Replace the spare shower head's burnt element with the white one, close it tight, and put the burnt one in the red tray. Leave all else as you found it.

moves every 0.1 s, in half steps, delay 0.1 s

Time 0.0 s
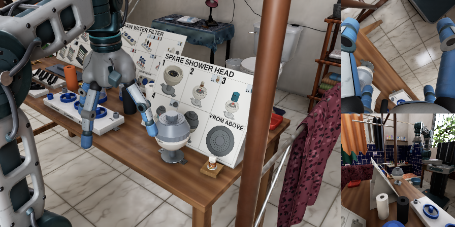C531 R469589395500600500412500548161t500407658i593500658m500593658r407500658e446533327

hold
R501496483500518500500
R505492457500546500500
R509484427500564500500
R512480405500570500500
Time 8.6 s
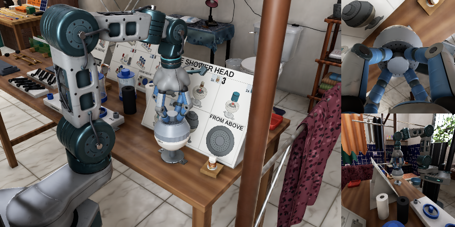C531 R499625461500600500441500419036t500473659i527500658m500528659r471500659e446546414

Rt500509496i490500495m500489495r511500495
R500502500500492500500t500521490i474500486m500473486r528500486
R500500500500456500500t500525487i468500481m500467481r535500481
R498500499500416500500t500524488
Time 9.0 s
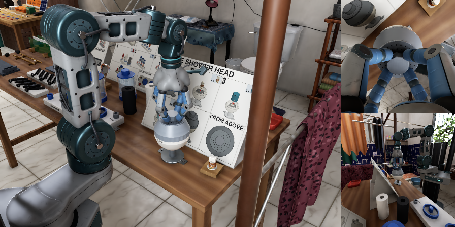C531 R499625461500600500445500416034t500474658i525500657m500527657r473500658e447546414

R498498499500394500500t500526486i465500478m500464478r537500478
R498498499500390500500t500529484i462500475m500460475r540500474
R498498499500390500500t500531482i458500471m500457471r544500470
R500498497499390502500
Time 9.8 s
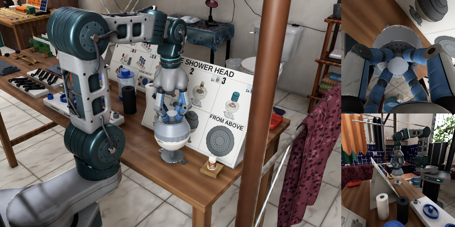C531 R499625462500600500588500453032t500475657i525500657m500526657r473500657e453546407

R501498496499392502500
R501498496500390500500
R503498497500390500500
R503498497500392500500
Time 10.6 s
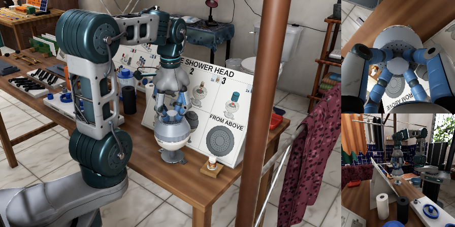C531 R499625461500600500554500584032t500475657i525500657m500526657r473500657e459546403

R503498500500392500500e522500490
R503498500500392500500
R503498500500390500500
R503498500498390499500
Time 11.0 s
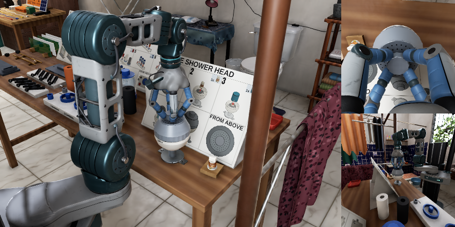C531 R499625461500600500468500595032t500475657i525500657m500526657r473500657e463546400

R503498500500392500500
R500498500500392500500
R500498500500390500500
R500498500500390500500
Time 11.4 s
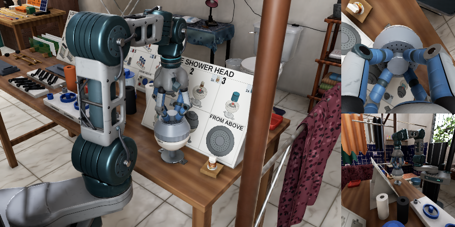C531 R499624461500600500410500543032t500475657i525500657m500526657r473500657e465546399

R500498500500392500500
R499498502500392500500
R499498502500390500500
R497498500500396500500
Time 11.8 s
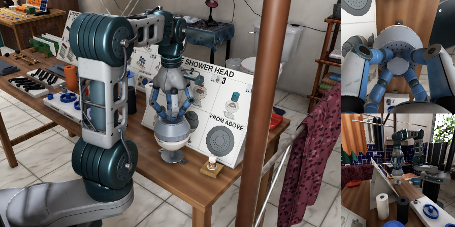C531 R499624461500600500403500475032t500475657i525500657m500526657r473500657e467546398

R497498500500428500500
R498498499500460500500
R498498499500476500500
R498498499500480500500
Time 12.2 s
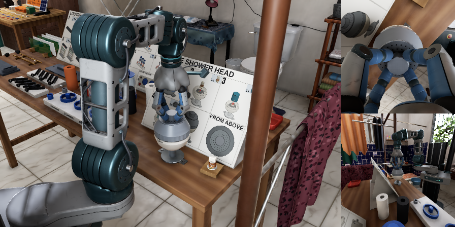C531 R499624461500600500427500432032t500475657i525500657m500526657r473500657e468547398

R497498500500480500500
R497498500500480500500
R498498499500480500500
R498498499500480500500
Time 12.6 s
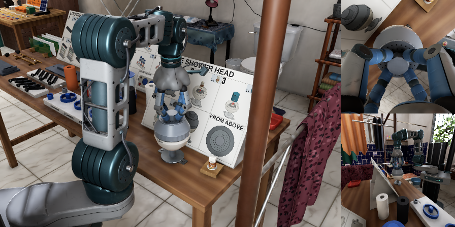C531 R499624461500600500437500422032t500475657i525500657m500526657r473500657e468547398

R500498500500482500500e508504494
R503498500500482500500e523512488
R498498499500482500500e525522482
hold
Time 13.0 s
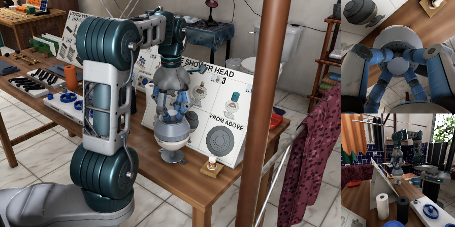C531 R499624461500600499447500415032t500475657i525500657m500526657r473500657e470548397

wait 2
Rt500521490i470499483m499470484r531499483
R498496499t500505498i493500497m500492497r508500497
Rt500498500i502500500m500502500r499500500
R498496499500508500500t500497500i503500500m500503500r497500500
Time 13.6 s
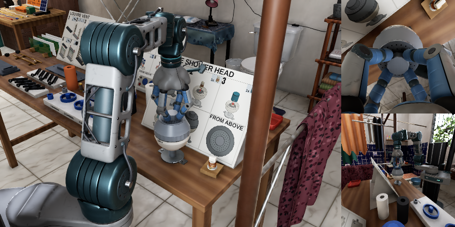C531 R499624461500600500450500413035t500473658i526500658m500527658r472500658e472550395

R498496499500544500500t500494500i506500500m500506500r494500500
R498498499500584500500t500490499i510500499m500510499r490500499
R500500500500606500500i509500500m500507500r493500500
R500500500500612500500t500496500i505500500r497500500
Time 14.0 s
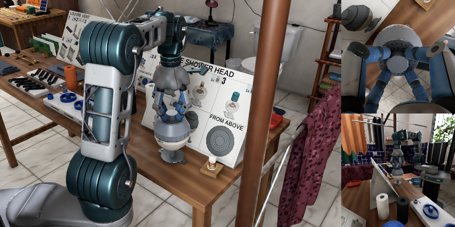C531 R499624461500600500420500440051t500465657i534500657m500535657r465500658e471549395

R500500500500610500500i501500500
R500500500500610500500t500501500e501502498
R500500500500610500500
R500500500500610500500
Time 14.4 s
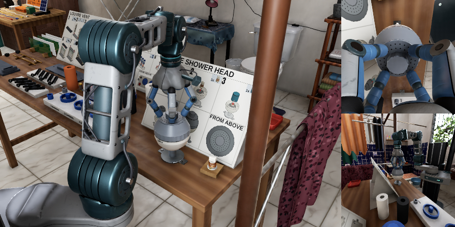C531 R499624461500600500401500517055t500463657i537500657m500537657r463500658e471549395

R500500500500610500500
R500500500500610500500
R500500500500610500500
R500500500500610500500
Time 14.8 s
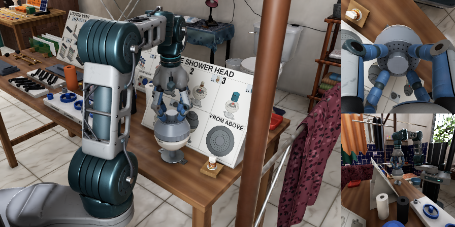C531 R499624461500600500444500583055t500463657i537500657m500537657r463500658e471548395

R500498500500610500500
R500500500500610500500e504502501
R500500503500608500500
R501500498500608500500
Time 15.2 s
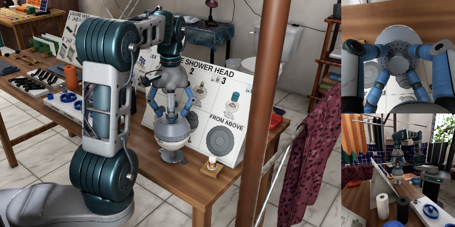C531 R499624461501600500521500598055t500463657i537500657m500537657r463500658e471548396

R500500500502610501500
R500500500502610501500
R500500500500610500500
R500500500500610500500
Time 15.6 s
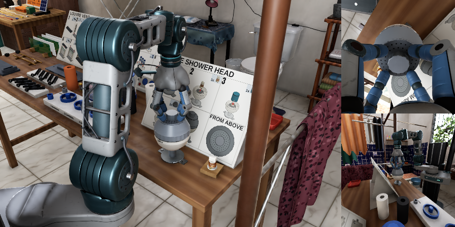C531 R499624461500600500585500553055t500463657i537500657m500537657r463500658e470548396

R500500500500610500500
R500500500500610500500
R500500500500610500500
R500500500500610500500e498502499
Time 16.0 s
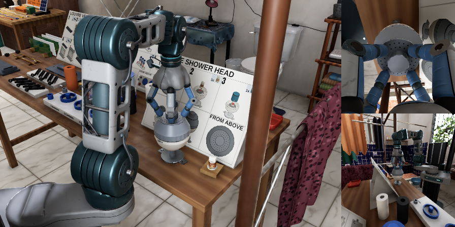C531 R499624461500600500597500475055t500463657i537500657m500537657r463500658e469547397

R500498500500610500500
R500500500500610500500
R499500502500610500500
R500500500500610500500
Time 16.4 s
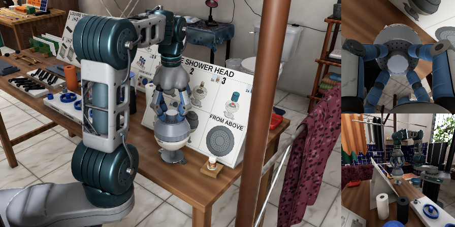C531 R499624461500600500549500413055t500463657i537500657m500537657r463500658e468547397

R501498498500610500500e497498500
R498500499498602499500
R498500499498564499500
R499500502500524500500
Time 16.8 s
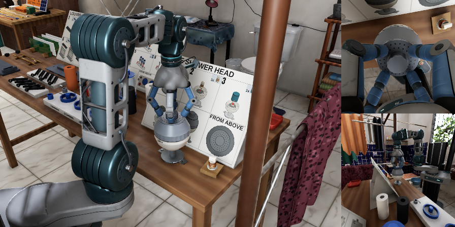C531 R499624461500600500482500402055t500463657i537500657m500537657r463500658e467547398

hold
hold
R500502500t500505500i494500500m500494500r506500500
R500504500t500511500i488500500m500488500r512500500
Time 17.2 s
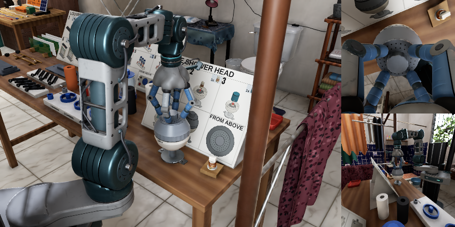C531 R499624461500600500472500404054t500463657i536500657m500536657r464500658e467547398

Rt500511500i488500500m500488500r513500500
R500500500500492500500t500508500r508500500
R500500500500456500500t500507497i489500495m500489495r513500494
R500500500500416500500t500516491i476500486m500476486r526500485
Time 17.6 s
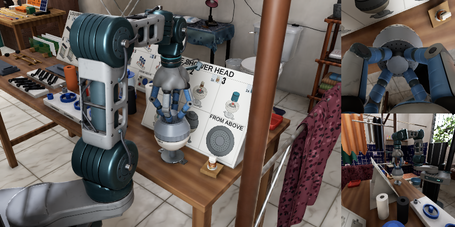C531 R499624461500600500478500403036t500472658i527500658m500527658r472500659e467547398

R500500500500396500500t500521488i468500480m500468480r534500479
R500498500500392500500t500523487i466500478m500465478r537500477
R498498499500392500500t500525486i463500475m500463475r539500474
R498498499500392500500t500526485i461500474m500461474r541500472e509504492
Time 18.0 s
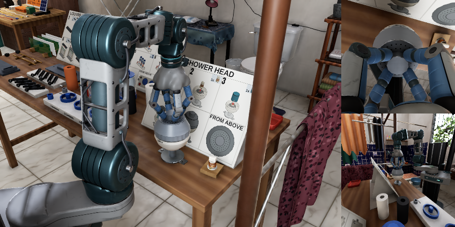C531 R499624461500600500550500413033t500473656i526500656m500525657r474500657e468547398

R498496499500392500500m500461473
R498496499502392501500
R498496499502392501500
R498496499500392500500
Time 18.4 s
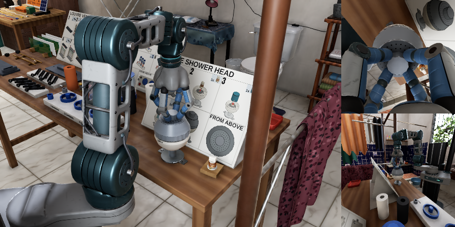C531 R499624462500600500597500474033t500473656i525500656m500525656r474500657e469548397

R498496499500392500500
R500496497499392502500
R500496497499392502500
R500496497499392502500
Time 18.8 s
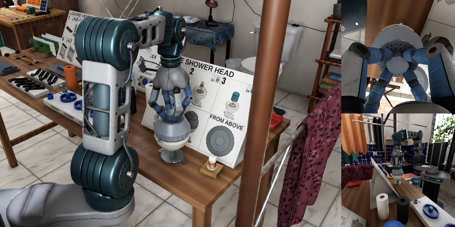C531 R499624462500600500586500551033t500473656i526500656m500525656r474500657e470548396

R500496497500392500500
R500496497500394500500
R500496497499394502500
R500496497499392502500e508506496
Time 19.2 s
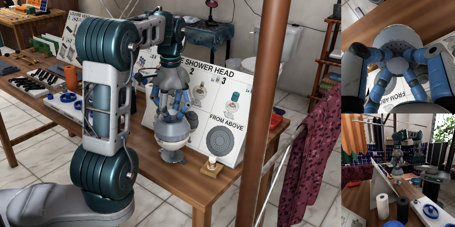C531 R499624462500600500525499597033t500474656i525500656m500525656r474500657e470548396

R500496497500392500500
R500496497500392500500
R500496497498392499500
R501496498498392499500
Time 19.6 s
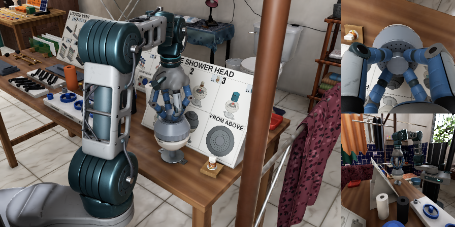C531 R499624462500600500449500586033t500473656i525500656m500525656r474500657e471549395

R501496498498394499500
R501496498500394500500
R501496498500392500500
R501496498498392499500
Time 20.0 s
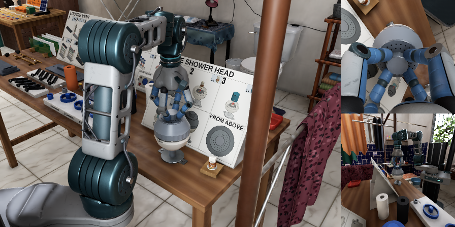C531 R499624461500600501403500524033t500474656i525500656m500525656r474500657e471549395

R501496498498392499500
R501496498500392500500
R501496498500392500500
R500496500501400498500e503506497
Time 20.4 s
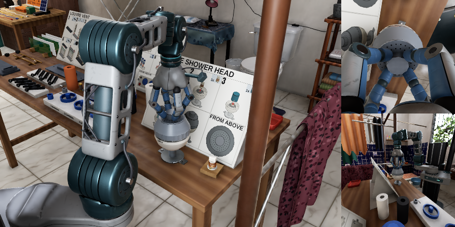C531 R499624461500600500410499457033t500473656i525500656m500525656r474500657e471549396

R500496500501432498500i461499473r541499471
R500496500501464498500
R500496500500482500500
R503494500500488500500t500523487i464499476m500464476r539499474e505512497
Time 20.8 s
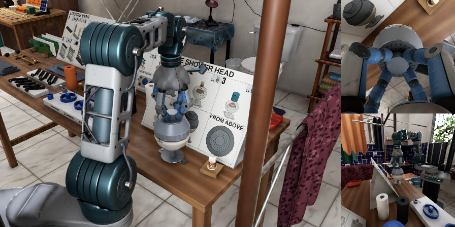C531 R499624461500600500445500417033t500473656i525500656m500525656r474500657e472550395

R500496500500488500500t500518491i471499483m499471483r531499481e507524495
R503490503503488500500t500520490i468499481m499468481r534499479
R505490504503488500500t500523488i465499477m499465477r538499475
R500494503501488498500t500526486i461499473m499461473r542499471
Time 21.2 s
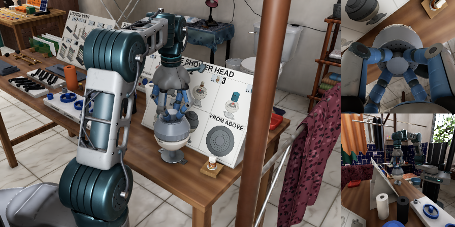C531 R499624461499600499453499412033t500473656i525500656m500526657r473500657e473553395

R497496500501486498500i461499473r542499471
R497496500500486497500i461499473r541499471
R497496500500486497500i461499474r541499471e494600508
R497496500501486496500
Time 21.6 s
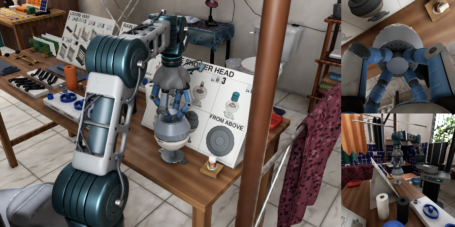C531 R499624461499600499461499408033t500473656i525500656m500525656r474500657e473563395

R497496500503484497500t500525486i461499473r541499471
R499496502500486500500
R502502501502488501500t500523488i464499476m499464476r539499474
R500500500502488501500t500518492i471499483m499471483r532499481
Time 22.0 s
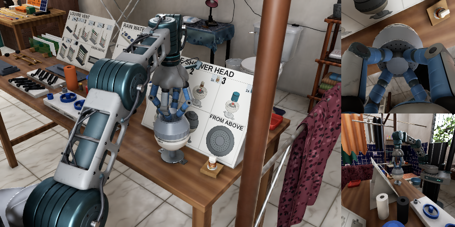C531 R499623461500600499470500405033t500473656i525500656m500525656r474500657e473569396

R500496500500492500500t500517492i472499484m499473484r530499482
R502494501500496500500i472498484m499472484r531499482
Ri472498484m499472484r531498482
Rt500519491i470498482m499470482r533498480
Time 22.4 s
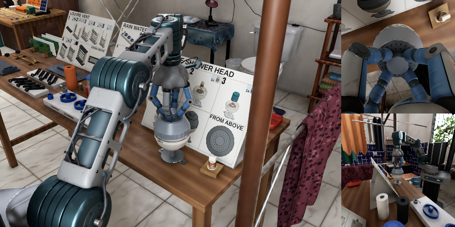C531 R499623461500600500476500403034t500473656i526500656m500525656r473500657e474567395

Rt500517492i472498484m499472484r531498482
Ri472498484m499472484r531498482
R501498498i472498484m499472484r531498482
R500486500500502500500i472498484m499472484r531498482
R500468500500506500500i472498484m499472484r531498482e508468499
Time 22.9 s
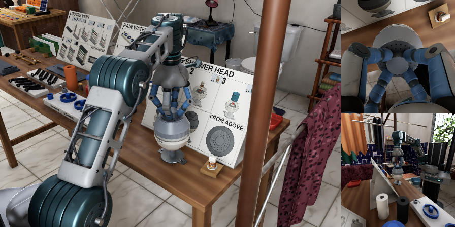C531 R499621461500600500475500403034t500473656i526500656m500525656r473500657e474566395

R495454503500518500500i471498484m499472484r531498482e510454501
R485448508500532500500t500519491i470498482m499470482r533498480e503450503
R465456520500538500500t500521489i466498479m499466479r537498476
R445468535500538500500t500524487i463498475m499463475r540498472
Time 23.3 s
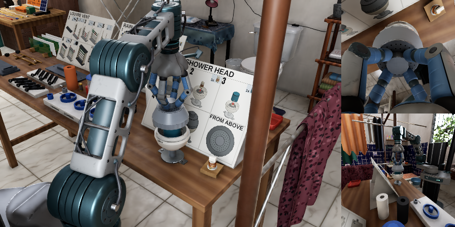C531 R496612463500600501457501410033t500473656i526500656m500525656r474500657e474556396

R433484543500538500500t500525487i461498474m499461474r541498471
R429494544498540499500i461498473m499461474r541498471
R427498543497540500500i461498473m499461474r541498471
R429500544500538500500i461498473m499461474r541498471
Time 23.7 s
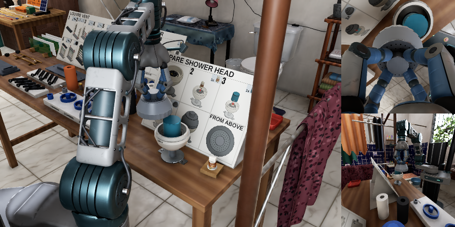C531 R483610471501600500435500424033t500473656i525500656m500525656r474500657e470555400

R429508544500538500500i461498473m499461474r541498471
R431518541500538500500i461498473m499461474r541498471
R441538536500538500500i461498473m499461474r541498471
R456558528501538498500i461498473m499461474r541498471
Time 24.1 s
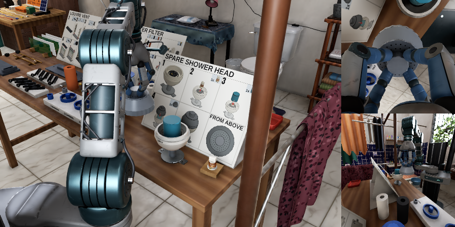C531 R467614481500600499415500448033t500473656i525500656m500525656r474500657e464557410

R476572513501538498500i461498473m499461474r541498471
R491578505502538501500i461498473m499461474r541498471
R500582500502540501500i461498473m499461474r541498471
R501582498500540500500i461498473m499461474r541498471
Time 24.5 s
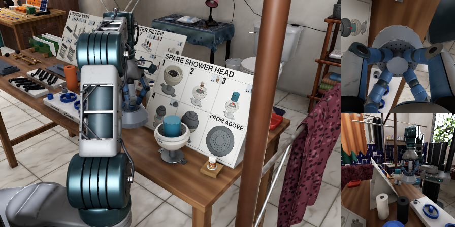C531 R464631483500600500403500475033t500473656i525500656m500525656r474500657e463560411

R501576498500538500500i461498473m499461474r541498471e499522504
R503568500502538501500i461498473m499461474r541498471e500526503
R501554498503538500500i461498473m499461474r541498471e498520506
R500542500501538498500i461498473m499461473r541498471
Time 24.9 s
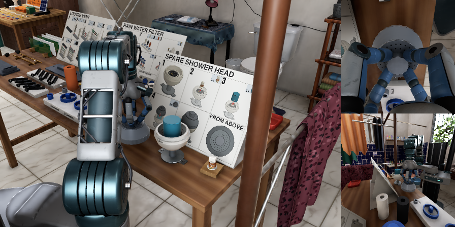C531 R464645483500600500400500503033t500473656i525500656m500525656r474500657e462564413

R500532500500528500500i461498473m499461473r541498471
R500524500i461498473m499461474r541498471
R500512500i461498473m499461474r541498471
R500504500i461498473m499462474r541498471
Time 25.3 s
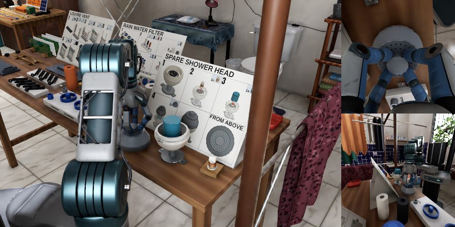C531 R464650483500600500401500516033t500473656i525500656m500525656r474500657e462566414

R500504500500500500500i461498473m499462474r541498471
Ri461498473m499462474r541498471
Rt500521490i466498479m499466479r536498477
R500502500t500509496i485499493m500485493r517499492
R500500500t500499500i501500500m500501500r499500500
Rt500497500i503500500m500503500r497500500
R500498500t500496500i504500500m500504500r496500500
R500480500t500485501i516500500m500516500r485500500
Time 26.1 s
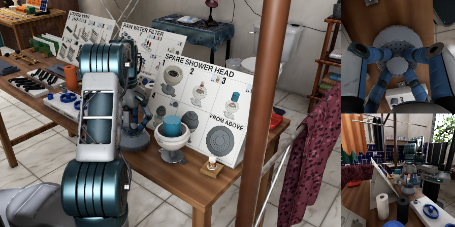C531 R464650483500600500401500516039t500470656i528500657m500528657r471500657e462566414

R500456500t500473501i528500500m500529500r472500500
R500428500500504500500t500476501i526500501m500527501r474500500
R501410498500510500500m500517500
R516406490500518500500m500507500r493500500
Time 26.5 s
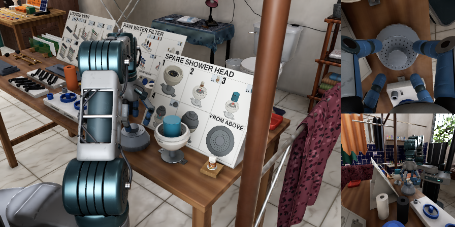C531 R464642483500600500401500517086t500447657i551500657m500551657r448500657e463563412

R536412478498524499500
R561434462498530499500
R578460451500534500500e520492457
R593482442499536502500
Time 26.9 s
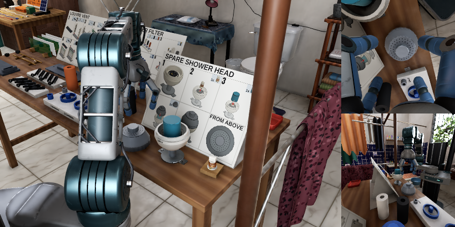C531 R473623477501600500407500536097t500442657i558500658m500558657r442500657e466557404

R594494441499536502500
R585502449500532500500
R574506452500528500500
R557512464498522499500
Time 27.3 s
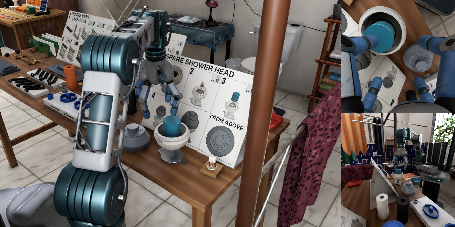C531 R492622466500600501418500558097t500442657i558500658m500558657r442500657e471556396

R541518477498516499500
R519514490
R507506495
R500502500500500500500
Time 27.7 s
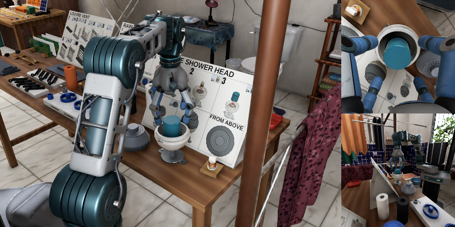C531 R499625461500600500424500565097t500442657i558500658m500558657r442500657e472556394

R499500502
hold
R500500500t500504500i497500500m500496500r504500500
R500516500t500512500i488500500m500488500r512500500
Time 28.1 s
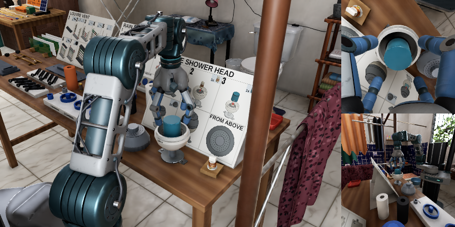C531 R499625461500600500424500565096t500443657i558500658m500557657r442500657e472557394

R500538500t500512500m500488500r512500500
R500540500t500512500i488500500m500488500r512500500
R498528499t500512500i487500500m500488500r512500500
R498514499t500512500i487500500m500488500r512500500
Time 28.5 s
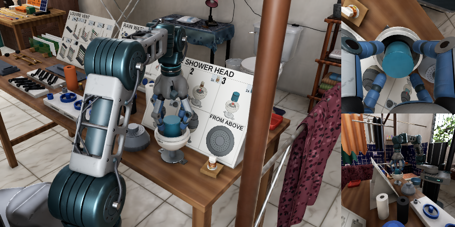C531 R499632461500600500424500565065t500459658i543500658m500543657r457500658e473557395

Rt500505500i488500500m500489500r512500500
Rt500505500i494500500m500495500r505500500
Rt500505498i495500498m500495498r506500498
Rt500517494i477500490m500477491r524500490
Rt500527487i462500479m500462480r539500479
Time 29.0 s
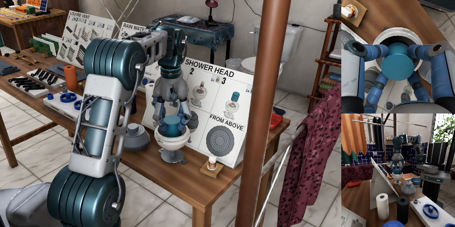C531 R499632461500600500424500565053t500465658i535500658m500536658r463500658e473558395

Rt500530485i457500474m500456474r545500474
R499490502
R499480502e498502499
R500464500i459500475e498504499
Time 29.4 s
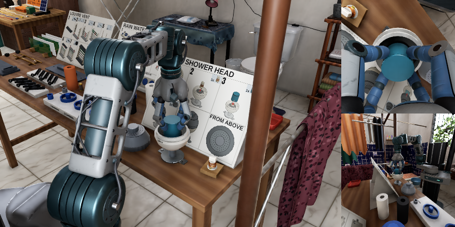C531 R499631461500600500424500565050t500467656i533500657m500535657r464500657e472558394

R501448498r545500474e500494497
R508436481e499488483
R519432459e499482467
R531450426
